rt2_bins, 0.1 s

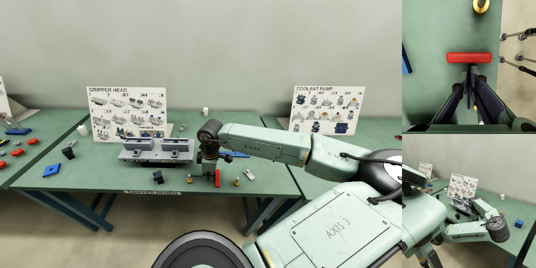R 562 -22 20, 0 0 -100, -100 7 0, 5. Base. Head 1 41. Camera 240 2 538, 76 2 -65, 2 -100 0

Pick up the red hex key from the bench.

0 128 128 130 128 128 128 255 128 128 128 128 128
